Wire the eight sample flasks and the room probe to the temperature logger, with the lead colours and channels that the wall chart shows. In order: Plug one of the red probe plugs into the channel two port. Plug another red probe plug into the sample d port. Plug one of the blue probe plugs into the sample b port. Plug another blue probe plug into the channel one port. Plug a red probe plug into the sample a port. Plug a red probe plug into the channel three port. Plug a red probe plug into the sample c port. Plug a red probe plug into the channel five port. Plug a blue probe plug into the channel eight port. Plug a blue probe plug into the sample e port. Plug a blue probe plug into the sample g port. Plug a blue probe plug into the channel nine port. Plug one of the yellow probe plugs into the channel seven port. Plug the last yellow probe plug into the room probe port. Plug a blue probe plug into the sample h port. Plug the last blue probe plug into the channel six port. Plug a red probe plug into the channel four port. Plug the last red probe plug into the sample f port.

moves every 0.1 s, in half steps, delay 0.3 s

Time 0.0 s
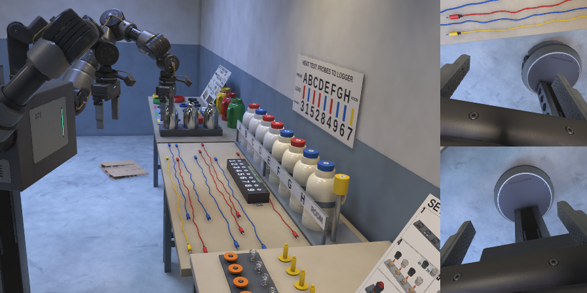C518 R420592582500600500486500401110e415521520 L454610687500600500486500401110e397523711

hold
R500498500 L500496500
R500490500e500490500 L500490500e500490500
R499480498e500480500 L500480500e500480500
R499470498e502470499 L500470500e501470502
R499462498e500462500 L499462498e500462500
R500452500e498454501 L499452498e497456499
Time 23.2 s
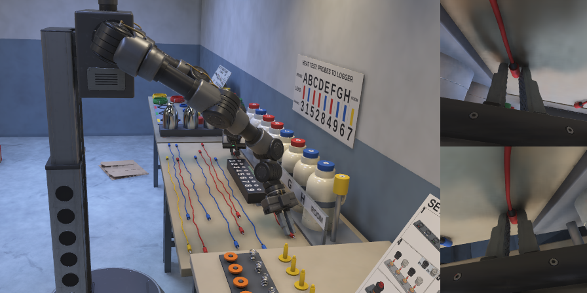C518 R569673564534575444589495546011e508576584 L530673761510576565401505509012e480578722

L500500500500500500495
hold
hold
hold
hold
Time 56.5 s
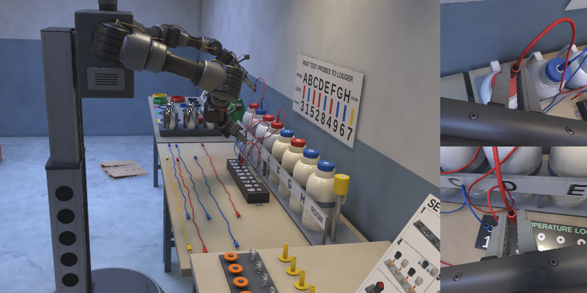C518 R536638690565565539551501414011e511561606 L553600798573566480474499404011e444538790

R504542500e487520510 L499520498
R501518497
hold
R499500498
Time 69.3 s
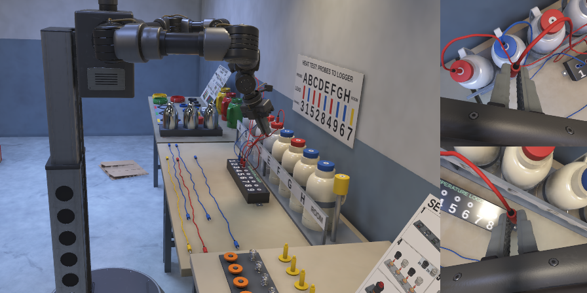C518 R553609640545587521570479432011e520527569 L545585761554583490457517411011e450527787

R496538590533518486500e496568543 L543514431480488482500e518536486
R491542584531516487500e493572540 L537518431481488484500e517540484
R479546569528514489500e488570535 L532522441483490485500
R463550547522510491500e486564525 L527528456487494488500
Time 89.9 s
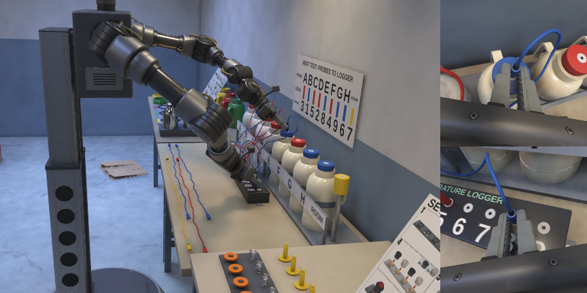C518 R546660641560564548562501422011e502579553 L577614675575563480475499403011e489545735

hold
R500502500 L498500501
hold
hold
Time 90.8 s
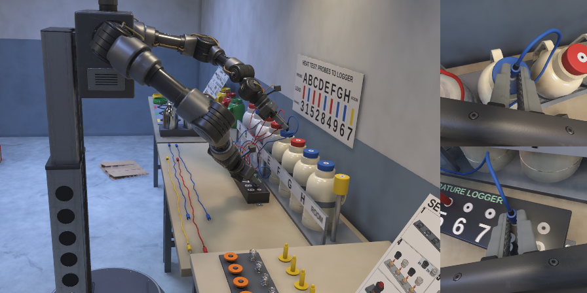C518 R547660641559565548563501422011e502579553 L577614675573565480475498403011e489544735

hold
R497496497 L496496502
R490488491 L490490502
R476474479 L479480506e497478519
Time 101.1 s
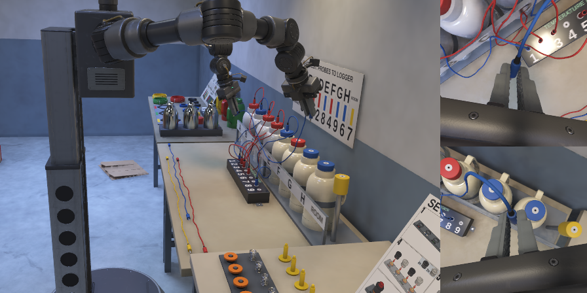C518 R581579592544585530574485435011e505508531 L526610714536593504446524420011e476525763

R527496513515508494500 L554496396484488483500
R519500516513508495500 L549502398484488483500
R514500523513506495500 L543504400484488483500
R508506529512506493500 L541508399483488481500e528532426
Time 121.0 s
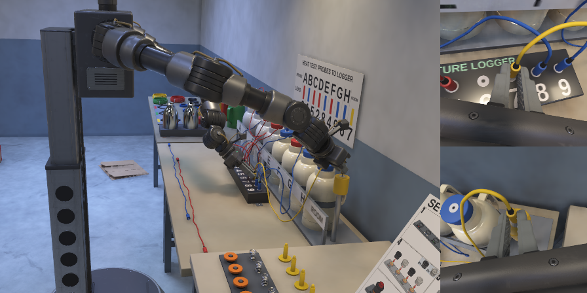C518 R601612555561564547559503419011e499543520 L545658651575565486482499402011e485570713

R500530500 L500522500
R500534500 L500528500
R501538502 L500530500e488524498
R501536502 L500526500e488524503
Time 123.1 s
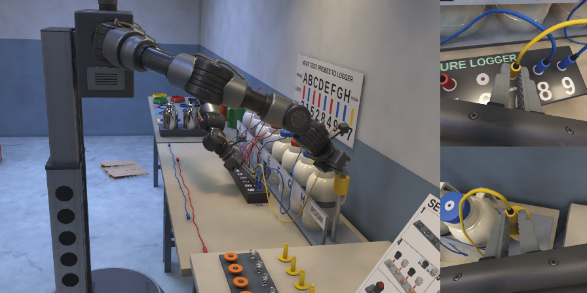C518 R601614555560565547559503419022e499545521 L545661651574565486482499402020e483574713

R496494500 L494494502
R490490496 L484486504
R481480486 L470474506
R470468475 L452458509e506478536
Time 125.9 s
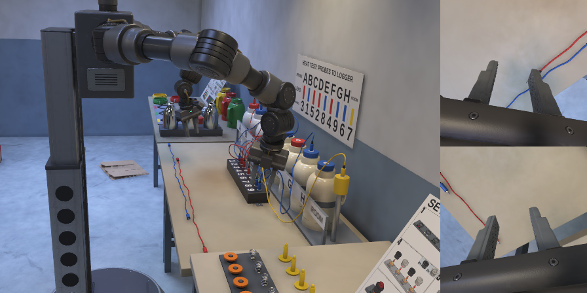C518 R536630561486598514597516480042e503529523 L476642732516598513422521441042e463542776

R416542549468484500500 L450534590526514522500
R418546547465484499500 L453534586524514522500
R419548544464486497500e545550635 L454534582524514522500
R421550543464486495500e535558650 L455534581524514521500
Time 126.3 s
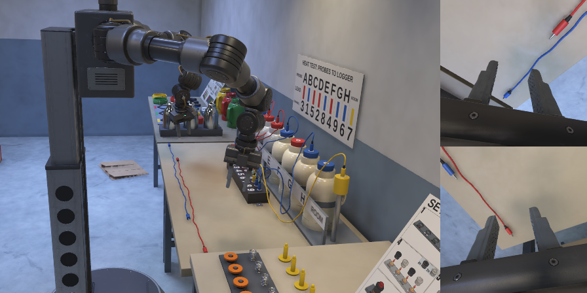C518 R518639571484598488598514489042e511534538 L465649752503595531413518454042e459546778

R423554540465486495500e519570663 L458534576523514519500
R425558537465488493500e501574672 L458536571523514519500
R431556533466490490500e481576670 L464532565523514519500
R436556528468490490500e460578666 L468530559520514518500e495542487
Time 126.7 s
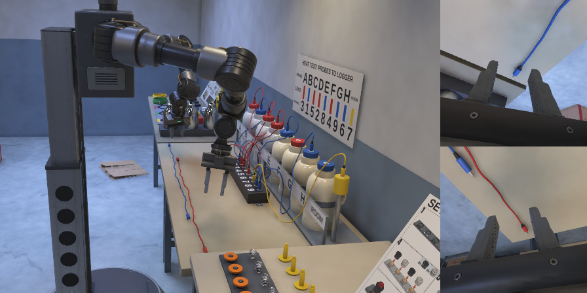C518 R501649580490592462599510496042e518547568 L455657769493588547407510466042e457552778

R448550521472490490500e451572634 L474524547516512513500e485540495
R467534514482494492500e458554582 L481516532512508508500
R480520508490498496500 L490508517
hold
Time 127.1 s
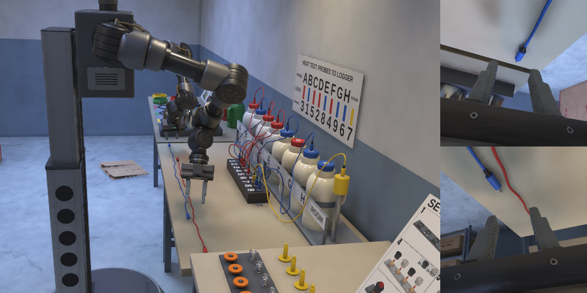C518 R487662587500580440600503503042e512563602 L448664783487578561403502477042e456560776

L499500498501500502500
L499500498
R500500500
R500504500500500500477 L500502500500500500475
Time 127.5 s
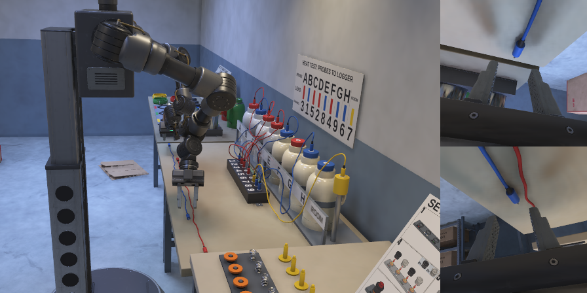C518 R483665588503576435600500504042e508567607 L446665786487576564402500479042e456562776

R502508499 L501508497
R504514498 L500514496
R504520498 L500520494
R502524499500500500493 L500524496500500500490
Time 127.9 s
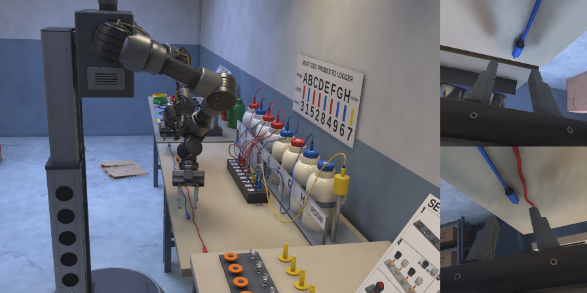C518 R483666588503576435600500504042e508568607 L446666786486576564402500479042e456563775

R501524502 L499524498e491522495
R500520500 L500520500e487520501
R500514500 L498514501e486516503
L500506500e491506504
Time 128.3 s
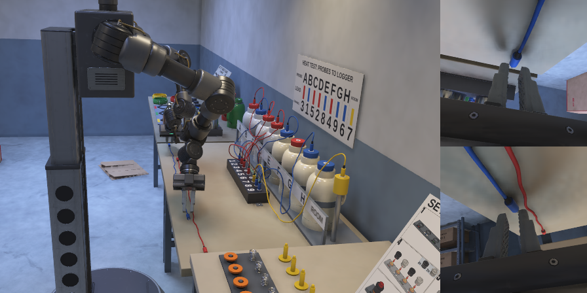C518 R484670588503576435600500504015e506571607 L446670785486575564402499479015e455567773

L500502500e494502502
R499502498
hold
R500500500500500500485 L500500500500500500485
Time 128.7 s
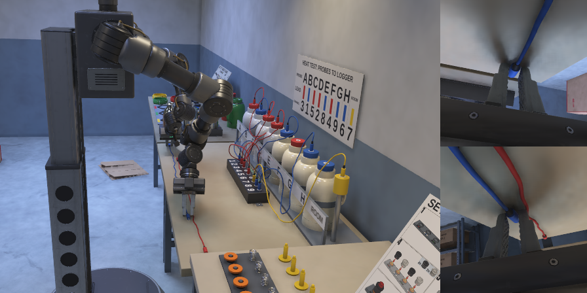C518 R484673588503575434600500504015e505572607 L446673785486576564402499479015e453569774

R500500500
hold
hold
hold
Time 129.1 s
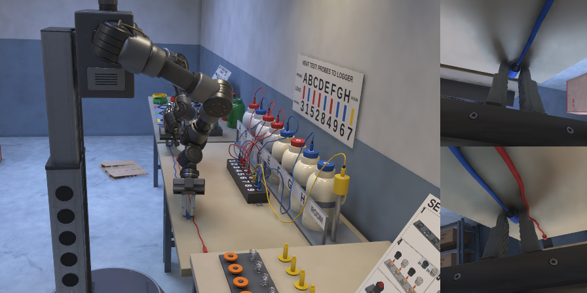C518 R484673588503575434600500504012e505572607 L446673785486575564402500479012e453569774

hold
R504488500504502498500 L505492496498500496500
R513472499510506498500 L512482493495498493500
R528448499519510494500 L523466488490494491500
R540426499527516491500 L534454482486492486500
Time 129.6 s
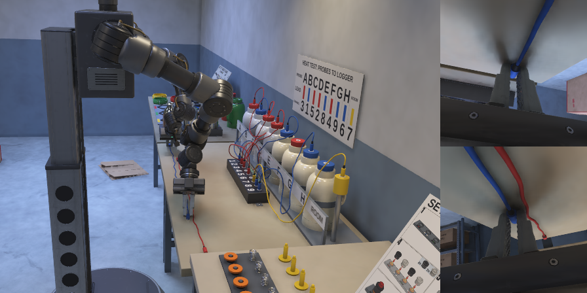C518 R484672588503576435600499504011e506571606 L446673785487576564402500479011e453569774

R549414497528518489500e553392413 L541446474485490485500
R554412495530518488500e542388407 L542442472484488483500
R558412494530518488500e529390397 L548442470482488483500
R560412493530520490500e516392385 L551442466482488483500
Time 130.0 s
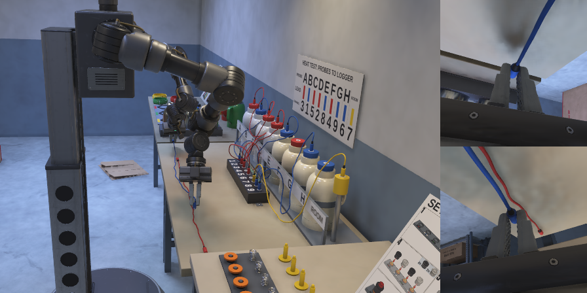C518 R492658588502586449600493493011e516554592 L453664781491582556404507474011e451559780

R562416492530518488500 L551444462482486483500
R568416492529518486500 L554442458482486482500
R572418490529518486500e474436368 L557444455483486481500
R573420487530518488500e461452369 L559444454484484483500
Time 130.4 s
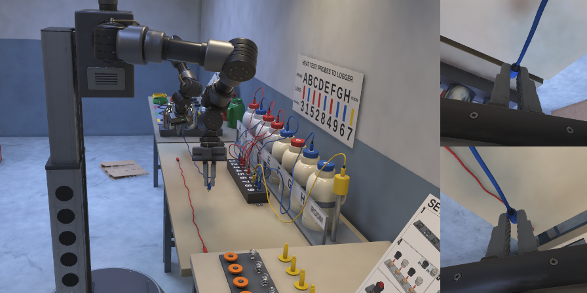C518 R505639587505595469597487478011e520531569 L463651774497590544408515463011e450548785

R576422484529516486500 L561444449482484483500
R580422484529516486500 L566444445482484482500e516458496
R582426484528516484500 L569446441483484481500e531448485
R583428486526516485500 L571448436483482479500e534452482
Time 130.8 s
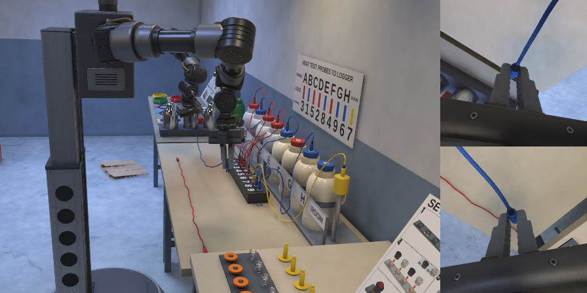C518 R521622584512599488591485463011e513519543 L476639764505594533416521451011e450540786

R585432485526516485500 L571450432481482480500e527466482
R586436484526516485500 L573452429481482480500e529474482
R584440483526516485500 L574454428481482480500e533476476
R584444483524514486500 L573458425483482479500
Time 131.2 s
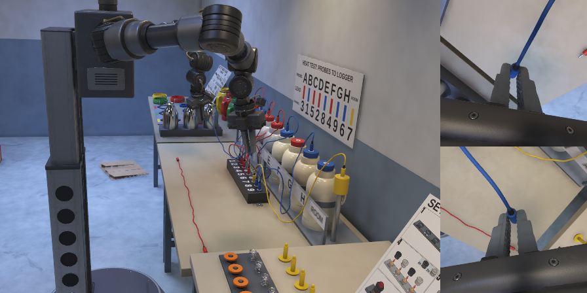C518 R538606581522597506584484449011e502512526 L491628750515596522426526437011e457531782

R582450484523512486500 L574462422483482479500
R581454486523512486500 L573466420483482479500
R577458488522514485500e490502487 L574470418483482479500
R572464490520512485500 L572474417483482479500
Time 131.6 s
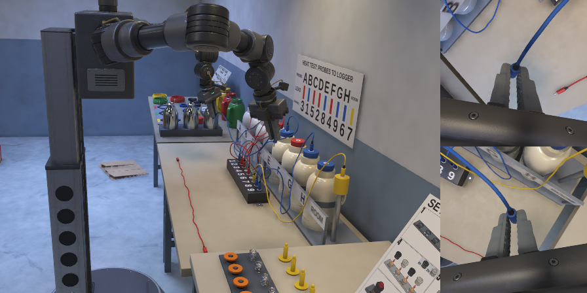C518 R556594577533592520577486438011e496513518 L506619734528595512440527425011e464527776

R570470491521510487500 L570480413483482479500
R567476494521510487500 L569484411482482477500
R561480497519510488500 L569488409482482477500
R556488501517510489500 L566494408480484478500
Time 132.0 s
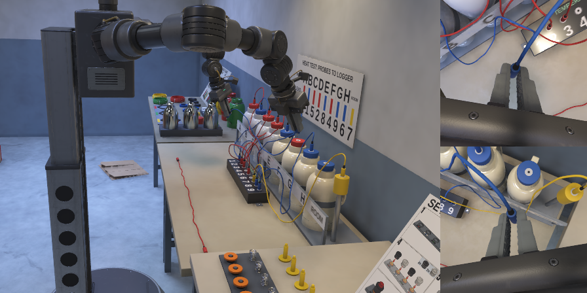C518 R572586575544585531570489429011e495514515 L522613716540591505455524414011e474527766

R550494506517508489500 L563502407480484478500
R542498509515508489500 L561508406482484477500
R535504512514508492500 L556514406482486477500
R528512515514506492500 L554520404480486478500e525546434
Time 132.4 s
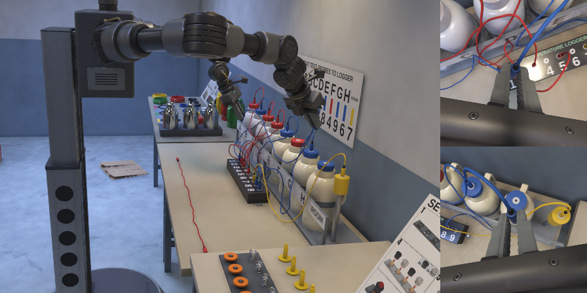C518 R585583575553576538564494424011e496518516 L536612697554584499470518406011e482533754

R519518520512506493500 L548528407480486478500e519554436
R512524525511506495500e507518508 L540534408480488478500e514556438
R509530527509504496500 L519542419483492481500
R509534522507502497500 L495548435487494484500
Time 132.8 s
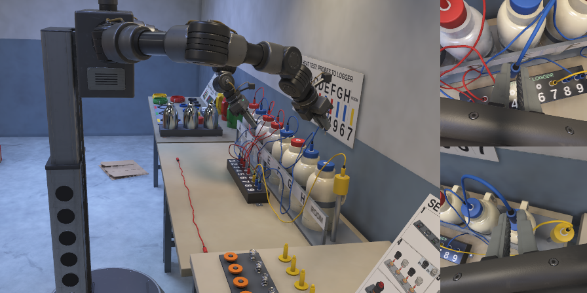C518 R591586578559569542560498420011e498523517 L548616676567574494483508402011e488543739

R511538515 L464556459
R515540509 L443562478498500494500e491542489
R511542506 L450574488499500498500e493534488
R508544503 L472584496e494532479
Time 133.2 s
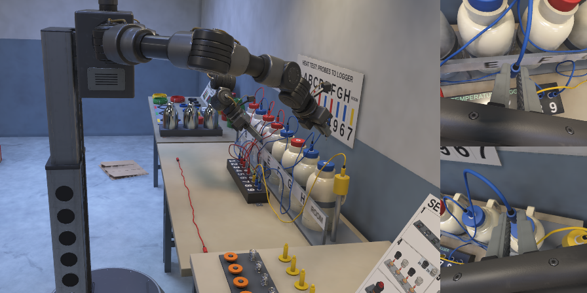C518 R593593582561566545559501419011e500528520 L548626662575566491488500401011e488555730

R504546498 L494592500e495532472
R502542499 L505588502e494532470
R500532500 L507568501e494528474
R498520501 L505540502e496518484
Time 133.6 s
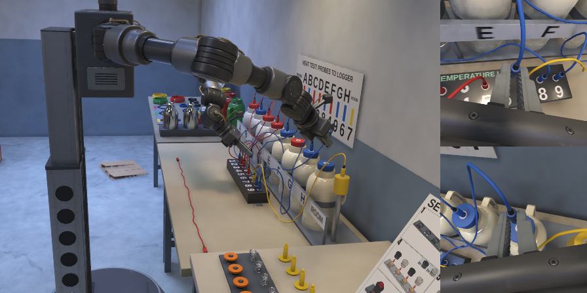C518 R595603583561566545559501419011e502533523 L541643660575565492489500401011e487562726

R498508501 L501520502
hold
hold
hold
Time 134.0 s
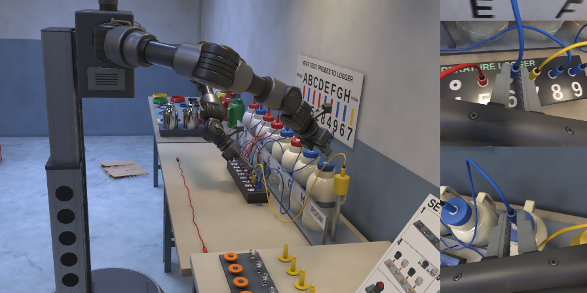C518 R595608583561566545559501419011e503536524 L543654661575565491489500401011e486567722

R500504500502502499500 L501504502
R501510502 L501510502
R499512503 L500512500
R501508502 L500510500
R500508500 L500510500
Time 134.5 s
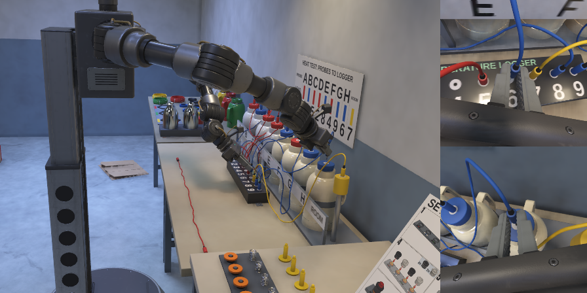C518 R595608583561565545558501418011e503537524 L543655661575566491488500401011e485567721

R500510500 L500510500
R498512501 L500512500
R498512501 L498512501
R500510500 L498510501
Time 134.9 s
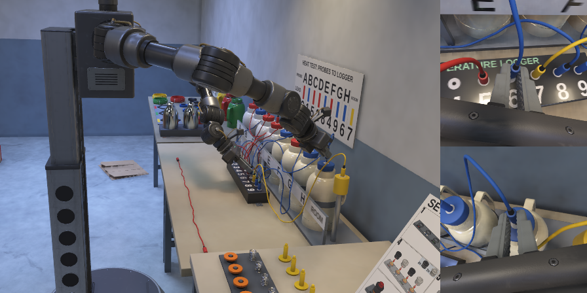C518 R595611583561565545558502418011e503538524 L543657661575566491488500401011e485569720

R500508500
hold
hold
R500516500 L500510500
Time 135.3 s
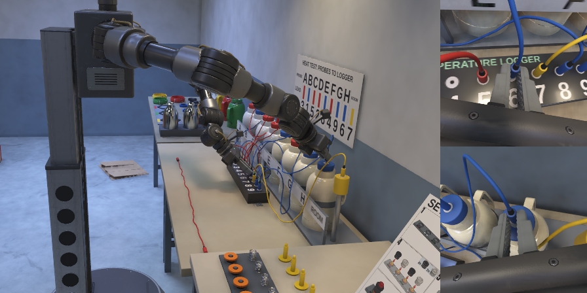C518 R595612583562564545558501418011e503539525 L543658661576565491489500401011e485570720

R500524500 L500516500
R500528500 L500522500
R500534500 L500528500
R501538502 L500530500e490520497
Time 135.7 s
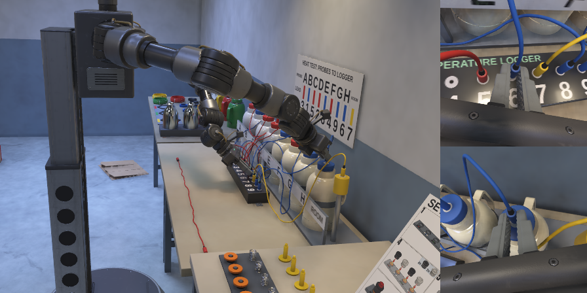C518 R595613583562564545558501418011e503540525 L543659661576565491489500401011e484570719

R501536502 L500524500e489520505
L500524500
R500530500
R500522500 L500516500
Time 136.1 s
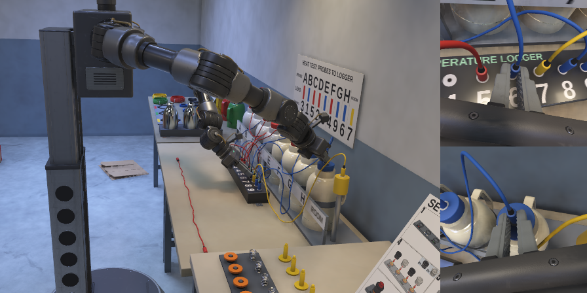C518 R595614583563563545558501418011e503542525 L543660661577563491489500401011e483573719

R500512500 L500508500
R500504500e506484504 L500502500
R500500500 L500498500
L500500500
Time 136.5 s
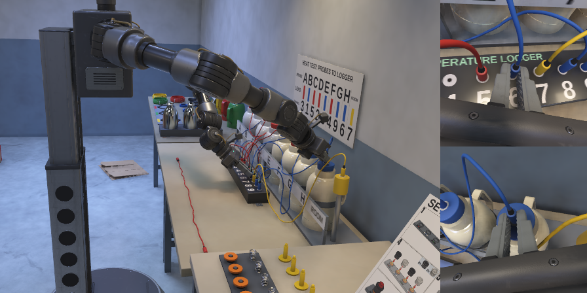C518 R595614583563563545558501418011e503541525 L543660661576564491489500401011e483573720

L500502500
R500502500
hold
hold
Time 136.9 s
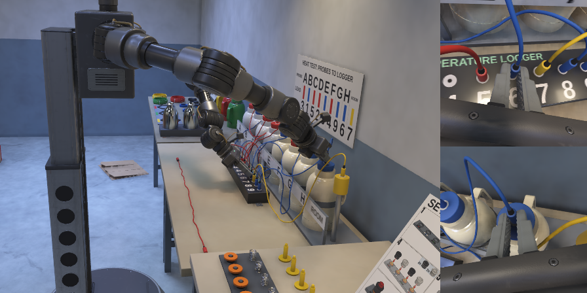C518 R595614583562565545558501418011e503539525 L543660661575565491488500401011e483573720

R500502500500500500512 L500502500500500500512
hold
hold
hold
R497494499 L494496502
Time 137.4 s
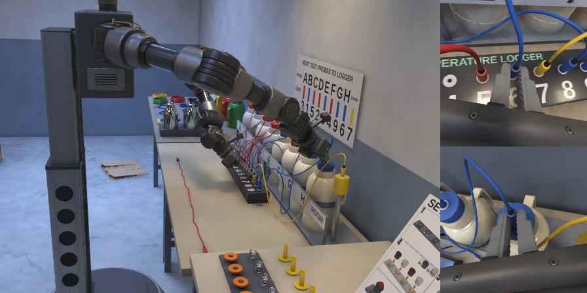C518 R595614583562565545558501418020e503540525 L543661661575565491488500401020e483573720

R491488495 L486488502
R481480486 L469472504
R469468478 L453458506e504476535
R461460473 L441448509e502474542
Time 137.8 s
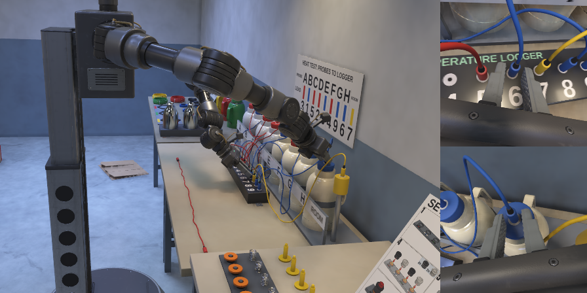C518 R595613582562565545558501418023e503539524 L542660661575565491488500401023e483572721

R457456470 L435442509e497482545
R457464470498498501500 L434446518502504504500e490486554
R461472473494496500500 L439454536505510507500e486482566
R462488475490494502500 L441462557509516511500e481474579
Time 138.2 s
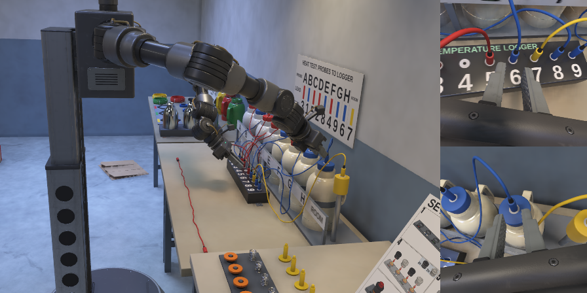C518 R587606577562565545558501418023e496534515 L530649663575565491488500401023e483568730

R462502477487494501500 L445470577512522514500e476460590
R462510477487492499520 L446476589514526518520e473446591
R460516475485492500500 L445480592517528519500e472438585
R458518472483490501500 L444482590517526519500e470436579
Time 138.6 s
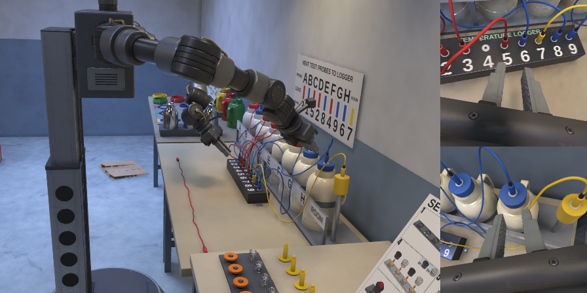C518 R579602571560568543560496420023e490530509 L517641673569571487477504403023e479562746

R456522471481488501500 L443484588517526521500
R452528468477488503500 L443486588518526523500
R449532465475488502500 L443490588518526523500
R447536461475486502500 L444494584521526524500e469446545
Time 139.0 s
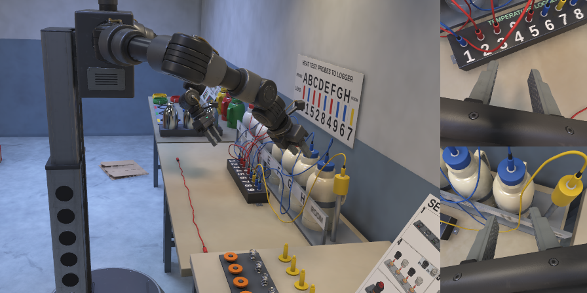C518 R570606566557573538566487426043e485529505 L505636692556582484458511410043e473549764

R443542461473484502500 L443498577521524524500
R442548459469484504500 L447502567521522524500e476474527
R441552457467484505500 L451508559519518525500
R442556459467484505500 L454514551518516523500
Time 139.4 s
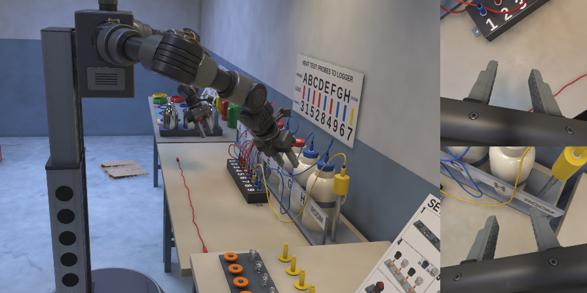C518 R559614558553580529574474437043e480530501 L493634710539591487440514421043e465538775

R444556463467484505500 L461518542519514520500
R444558463466484507500 L464522532519514520500e515508485
R446558464466486507500 L468524522519512520500e520522481
R447558466466486507500 L469526515517510521500e528520469
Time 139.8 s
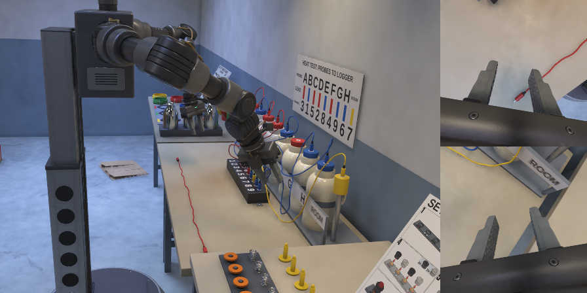C518 R546625549547587515581464454043e477532499 L484637721523597496428514432043e463536776

R447556470465486510500e513528512 L472530511517508519500
R447554472466486512500e518532517 L475532508518508518500
R448554474466488512500 L476532505518508518500
R452550477466488512500 L479532502518508518500
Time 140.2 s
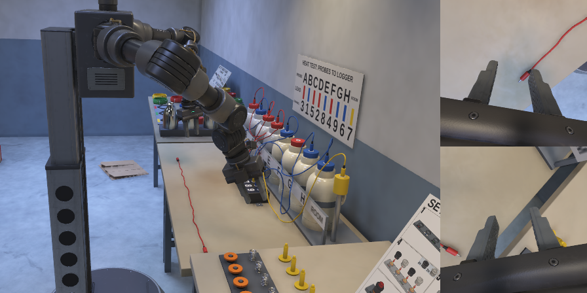C518 R535638542541591497588460473043e479536501 L477642724508599507421511439043e468540771

R451548481467490514500e539536536 L479534502519508516500
R450548484467490514500e541542542 L477536503519510516500
R449546486467490516500e546546555 L478536505520510518500
R452540487466492518500 L479534506523510519500e533532428
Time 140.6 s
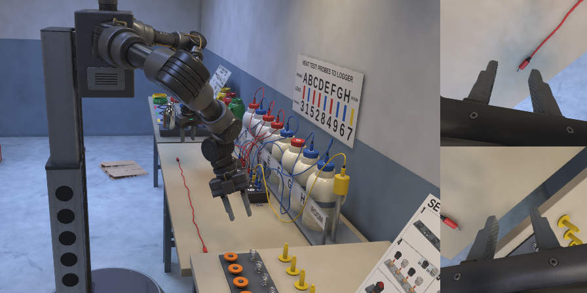C518 R524649537534592478593464491043e486542507 L472650725497598520417508445043e477545760

R451538492467492520500 L478534509525512518500e532534420
R455536495469492519500 L479534511525514518500e525538423
R452534498468494522500 L477532514527514517500
R452528500470494521500e543550595 L476528516527514517500
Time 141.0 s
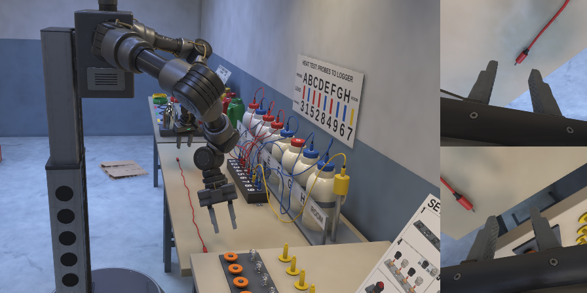C518 R513658534525588459597475505043e496552519 L468657726486592536412505454043e483552745

R456522503470494521500e537546595 L476526521527514517500e505544429
R465516504475496519500e527536582 L482520518522512512500e505532433
R476510504484500513500e518524560 L487512512516510508500e505520448
R486504502490500508500e511512537 L493506505509506505500e504510468
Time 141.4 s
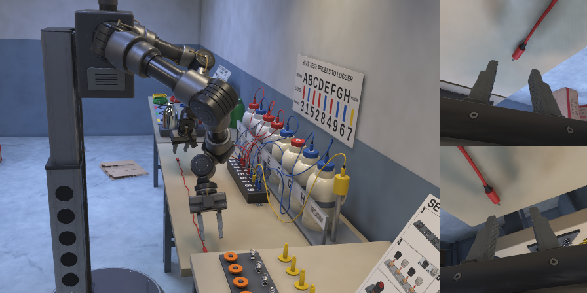C518 R504664534515580442599492515043e504562538 L463664730480581555407501464043e486562730

Re505504517 L497502503
hold
R500500500
hold
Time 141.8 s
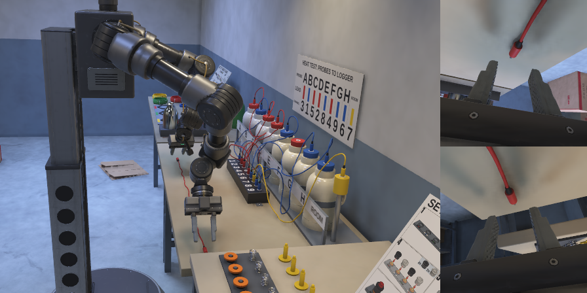C518 R500665535510576435599500516043e507565546 L461665732479576562405500468043e486565722

R500504500500500500475 L500504500500500500477
R503510501 L502508499500498500500
R503514501 L502514499
R503518501 L500520500500498500500
